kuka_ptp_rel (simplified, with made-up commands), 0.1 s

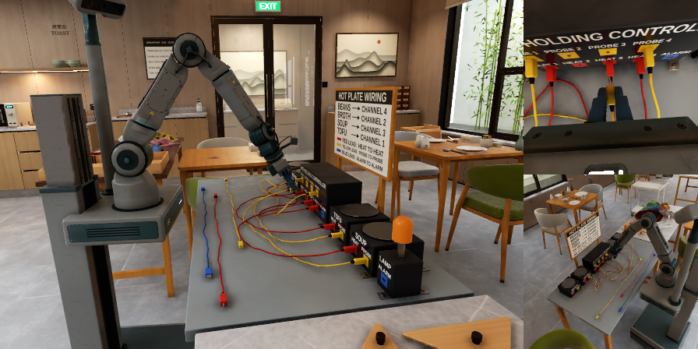R joints -3 27 6 120 -52 6 52, 594 75 98, 49 5 -87, 11 -99 1, 12. Torso joints 493. Base. Camera 434 -1094 441, 4 97 -24, 100 -5 -3

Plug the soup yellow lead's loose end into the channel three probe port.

PTP_REL {A1 2.92, A2 1.06, A3 3.80, A4 -1.83, A5 -0.32, A6 2.56, A7 -0.59}
GRIP(0.0)
